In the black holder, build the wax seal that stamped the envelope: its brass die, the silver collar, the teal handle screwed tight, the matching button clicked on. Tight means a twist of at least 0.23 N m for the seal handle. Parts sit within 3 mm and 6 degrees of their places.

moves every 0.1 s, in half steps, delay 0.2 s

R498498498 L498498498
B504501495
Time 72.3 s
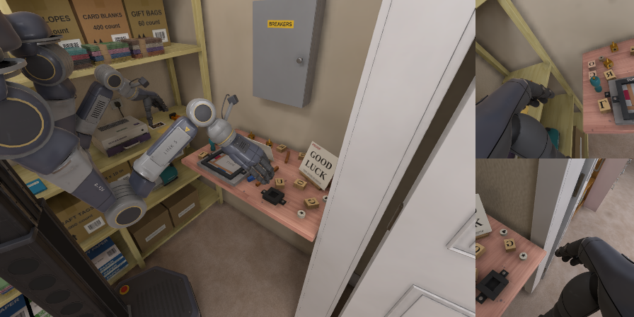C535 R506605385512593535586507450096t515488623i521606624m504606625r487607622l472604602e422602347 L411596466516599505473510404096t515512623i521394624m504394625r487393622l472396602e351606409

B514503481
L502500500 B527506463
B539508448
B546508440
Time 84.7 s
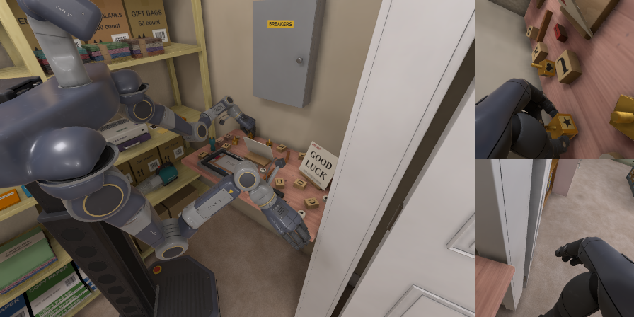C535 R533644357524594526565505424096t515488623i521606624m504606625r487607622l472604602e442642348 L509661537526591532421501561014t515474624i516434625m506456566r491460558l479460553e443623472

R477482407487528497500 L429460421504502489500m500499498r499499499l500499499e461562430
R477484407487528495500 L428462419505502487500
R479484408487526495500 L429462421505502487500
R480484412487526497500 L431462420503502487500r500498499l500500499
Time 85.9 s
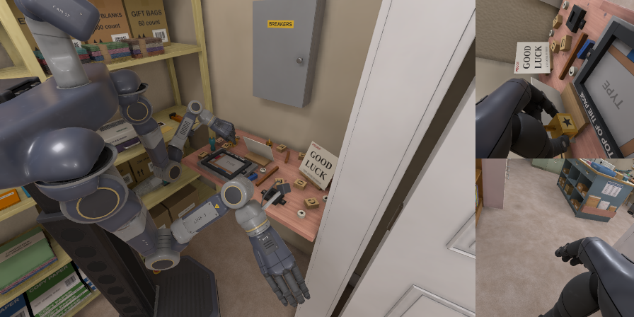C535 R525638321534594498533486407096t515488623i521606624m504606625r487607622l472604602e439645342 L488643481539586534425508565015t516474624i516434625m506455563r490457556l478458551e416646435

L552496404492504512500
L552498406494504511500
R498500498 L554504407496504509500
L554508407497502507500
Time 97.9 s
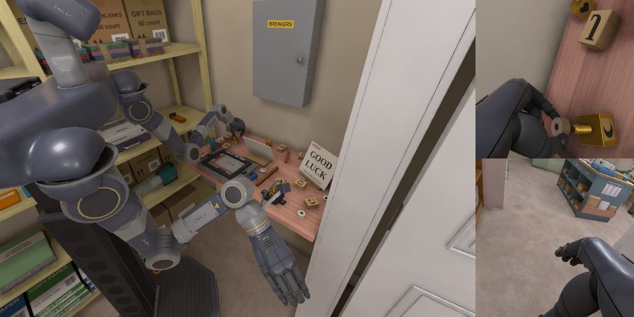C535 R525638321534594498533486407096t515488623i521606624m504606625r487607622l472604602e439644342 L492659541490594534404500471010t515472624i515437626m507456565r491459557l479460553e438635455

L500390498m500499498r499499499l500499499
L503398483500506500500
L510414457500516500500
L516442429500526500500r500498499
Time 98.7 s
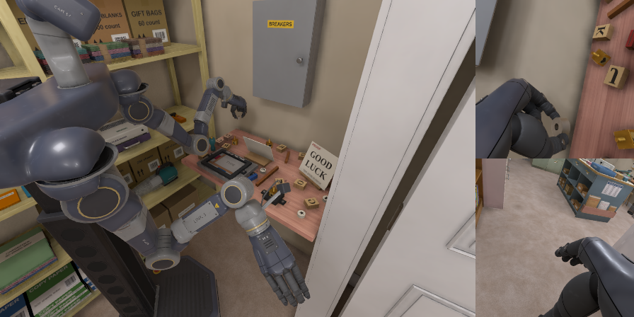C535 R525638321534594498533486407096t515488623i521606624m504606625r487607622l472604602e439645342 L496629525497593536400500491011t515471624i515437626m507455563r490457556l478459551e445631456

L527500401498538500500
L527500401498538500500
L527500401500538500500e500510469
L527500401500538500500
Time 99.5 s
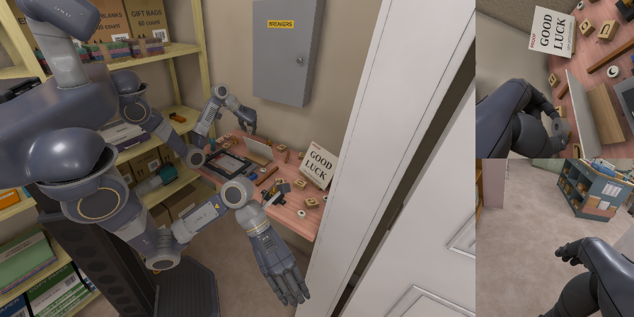C535 R525638320534594498533486407096t515488623i521606624m504606625r487607622l472604602e439645342 L509629482516593532411500546011t515471624i515437626m507455563r490457556l478459551e443636445

L525498403498536500500
L527500403498538498500
L527498403500538498500
L525498403500536500500
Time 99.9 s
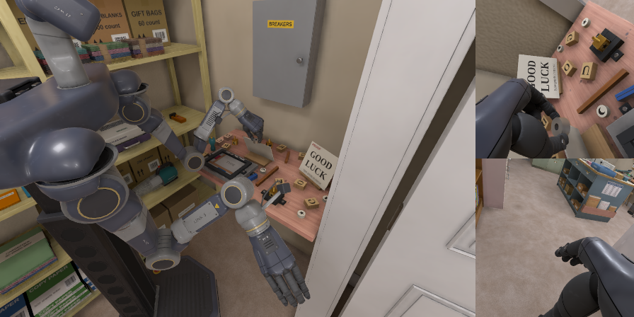C535 R525638320534594498533486407096t515488623i521606624m504606625r487607622l472604602e439645342 L516629457526593525431500572011t515471624i515437626m507455563r490457556l478459551e444636441

L525498403500536500500
L527498405498538500500
L527498405498538498500
L526508407500536498500e519488476
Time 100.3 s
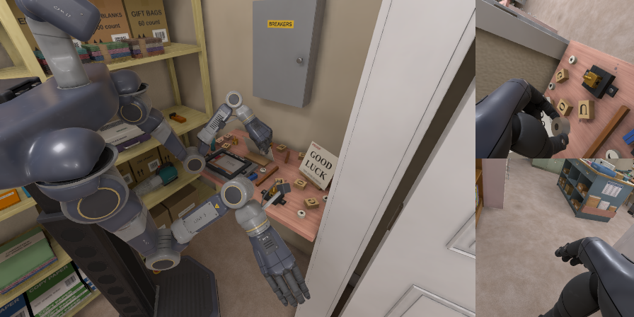C535 R525638320534594498533486407096t515488623i521606624m504606625r487607622l472604602e439645342 L522629438531593518450500587011t515471624i515437626m507455563r490457556l478459551e447634437

L523522414500534500500
L517544435500526500500
L507570466
L500578490498504498500
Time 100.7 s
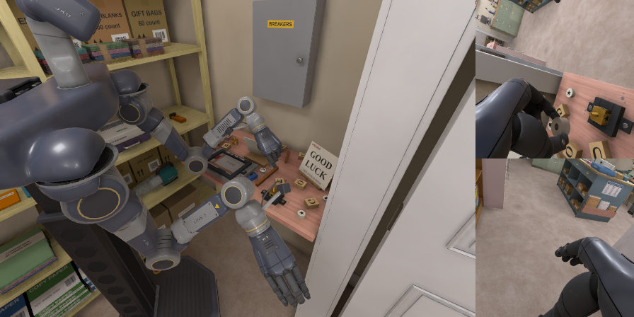C535 R525638320534594498533486407096t515488623i521606624m504606625r487607622l472604602e439645342 L528634417534594509476500597011t515471624i515437626m507455563r490457556l478459551e450633433

L496570501
L496548503
L498522500
hold
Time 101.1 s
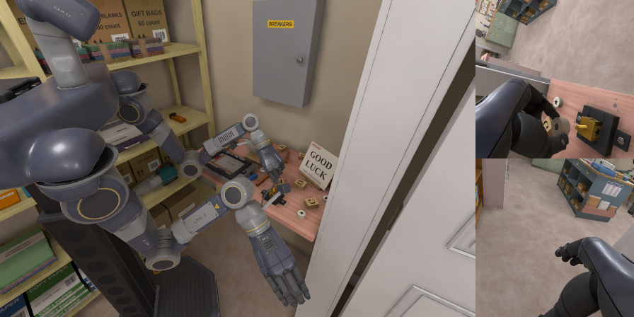C535 R525638320534594498533486407096t515488623i521606624m504606625r487607622l472604602e439645342 L528649416535593507478501598011t515471624i515437626m507455563r490457556l478459551e443637433

hold
hold
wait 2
L496498501
hold
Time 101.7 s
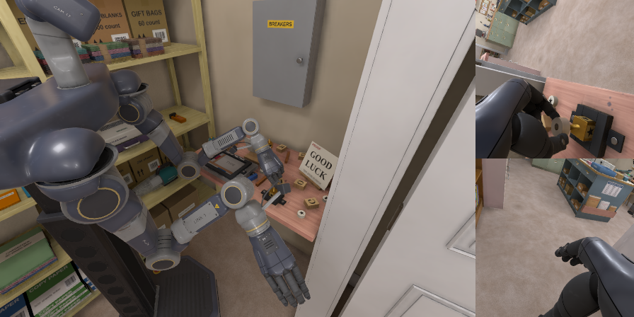C535 R525638320534594498533486407096t515488623i521606624m504606625r487607622l472604602e439645342 L528650416535593507478501598011t515471624i515437626m507455563r490457556l478459551e442637433

hold
L498498500
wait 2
L500502500
L500508500
L500510500
L500510500
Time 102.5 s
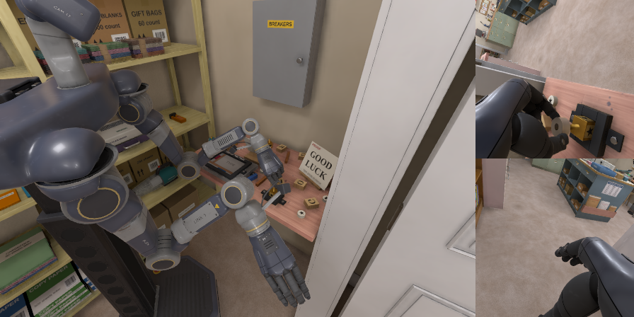C535 R525638320534594498533486407096t515488623i521606624m504606625r487607622l472604602e439645342 L529650416535593507478501598011t515471624i515437626m507455563r490457556l478459551e442638433

L498510500
L498510500
L498510500t500483495
L498510498
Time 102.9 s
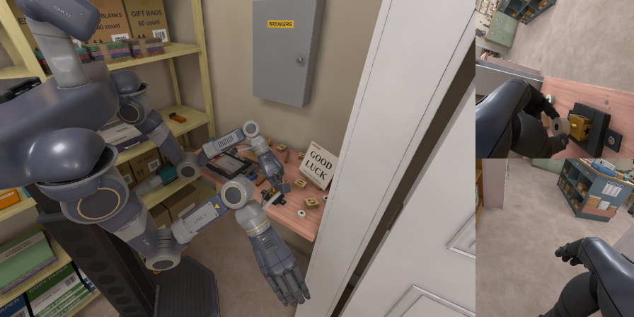C535 R525638320534594498533486407096t515488623i521606624m504606625r487607622l472604602e439645342 L529653416535593507478501598011t515471624i515437626m507455563r490457556l478459551e441638433

L498510498
L498510500
L498510500
L498510500
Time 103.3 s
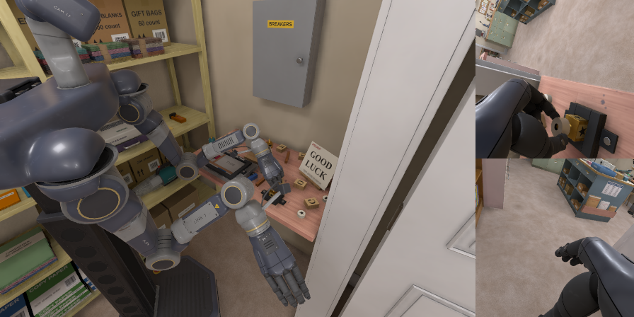C535 R525638320534594498533486407096t515488623i521606624m504606625r487607622l472604602e439645342 L529655416535593507478501598011t515471624i515437626m507455563r490457556l478459551e440639433

L498508500
L498504500
hold
hold
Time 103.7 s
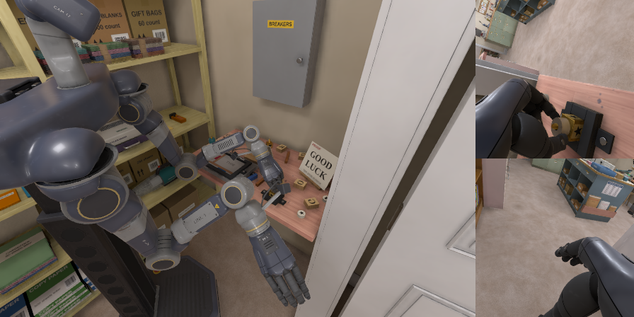C535 R525638320534594498533486407096t515488623i521606624m504606625r487607622l472604602e439645342 L529657416535593507478501598011t515471624i515437626m507455563r490457556l478459551e439639433

L498500500t500487497i502514496
Lt500496499i501505499
L498500500t500501500i500499500
Lt500502500i500498500
Lt500503500i500497500
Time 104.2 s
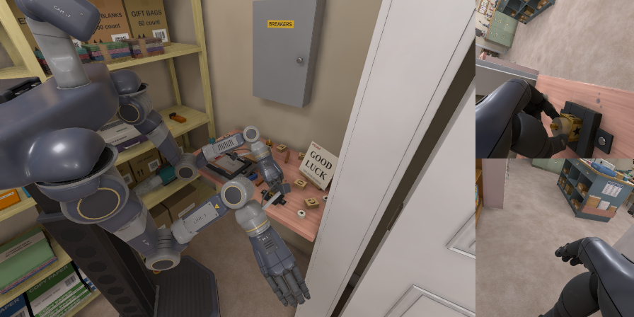C535 R525638320534594498533486407096t515488623i521606624m504606625r487607622l472604602e439645342 L529658416535593507478501598014t515473624i515434626m507455563r490457556l478459551e439639433

Lt500504500i500496500
L498500498t500505500i500494500m500501505r500502504l500500503
Lt500503500m500501506l500501503
Lm500500506r500502507l501502506
L498494500m500500506r500500504
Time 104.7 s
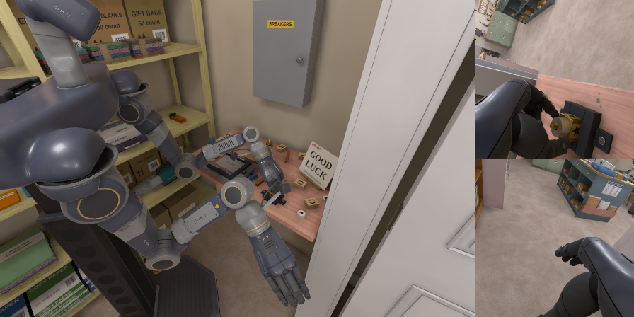C535 R525638320534594498533486407096t515488623i521606624m504606625r487607622l472604602e439645342 L529658416535593507478501598021t514478624i515429626m507456567r490459559l478459553e439639433

L498472500m499501505r500500502l500500503
L495450505500496500500r500500502l500500502
L479452525498486502500m500500502r500500502
L461466549495474503500r500500502
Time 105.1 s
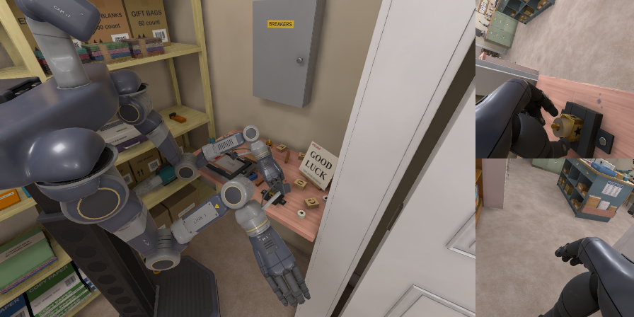C535 R525638320534594498533486407096t515488623i521606624m504606625r487607622l472604602e439645342 L529654416535593507478501597021t514478624i515427626m506457573r490459563l478460558e441638433

L452482563493466504500r500500502l501500501
L450490565493464504500
L450492565493464504500r500501501
L450494563493466504500
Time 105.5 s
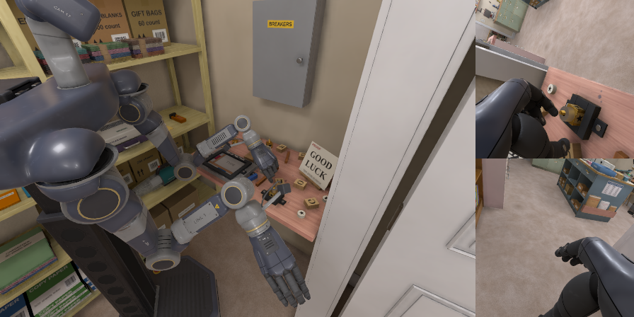C535 R525638320534594498533486407096t515488623i521606624m504606625r487607622l472604602e439645342 L520648427531594510458504591021t514478624i515427626m507456574r490459565l479461559e434641434

L450494563493466506500
L450492565493464506500
L450492565493464504500
L450494565493464504500
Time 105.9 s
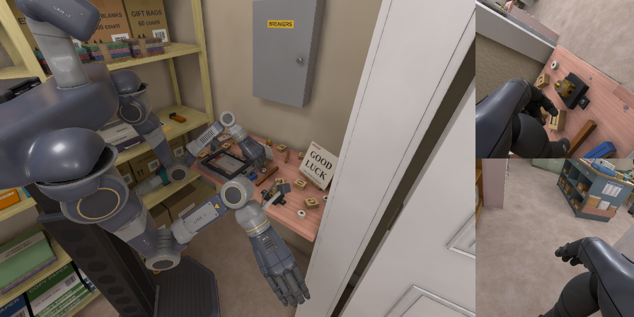C535 R525638320534594498533486407096t515488623i521606624m504606625r487607622l472604602e439645342 L510646442525596512436507576021t514478624i515427626m507456574r490460566l479461559e426644434

L450494565493464504500
L450492565493466506500
L450492565493466506500
L450492565495464503500
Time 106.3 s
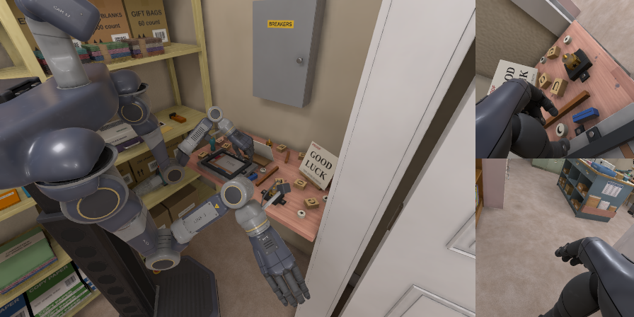C535 R525638320534594498533486407096t515488623i521606624m504606625r487607622l472604602e439645342 L497645458518598512416509553021t514478624i515427626m507456574r490460566l479461559e421645434

L450494563495464503500
L450494563493464504500
L450492565493464504500
L450492565493466506500
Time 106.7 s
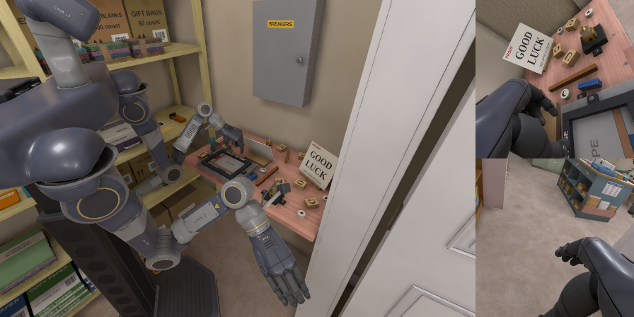C535 R525638320534594498533486407096t515488623i521606624m504606625r487607622l472604602e439645342 L487644472513599511404509527021t514478624i515427626m507456574r490460566l479461559e419646435

L450492565493466506500
L450492565493464504500e521494512
L450492565493464504500
L450492565493466506500
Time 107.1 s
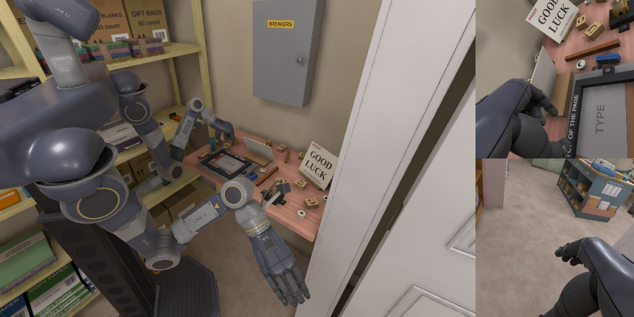C535 R525638321534594498533486407096t515488623i521606624m504606625r487607622l472604602e439645342 L476642487507599508400507500021t514478624i515427626m507456574r490460566l479461559e422645437

L450492565495464505500
L450494565495464503500
L450496565493464504500
L451500561493466504500
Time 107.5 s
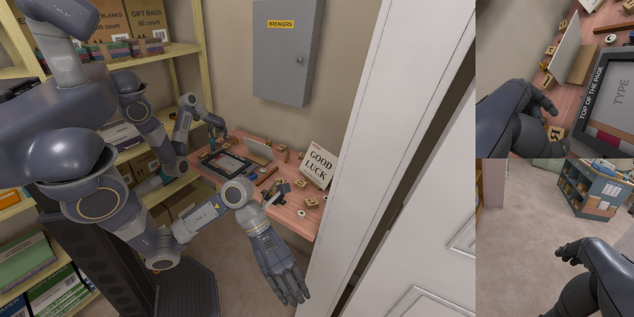C535 R525638321534594498533486407096t515488623i521606624m504606625r487607622l472604602e439645342 L466641499503600504403504477021t514478624i515427626m507456574r490460566l479461559e426643443

L461508549496474503500
L474516532498482502500
L487512515
L495504503500498502500
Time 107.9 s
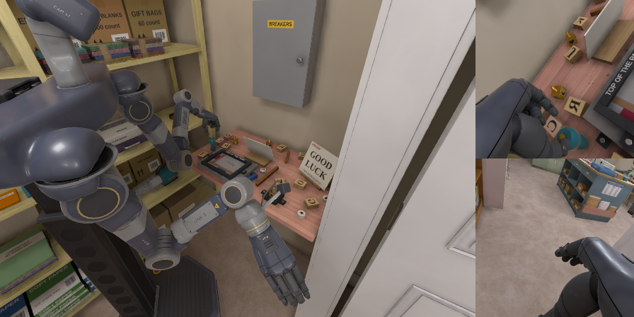C535 R525638321534594498533486407096t515488623i521606624m504606625r487607622l472604602e439645342 L457643512500600500411500454021t514478624i515427626m507456574r490460566l479461559e428642447

hold
L500498498500500500500
hold
Lt501504501i500496501m499500505
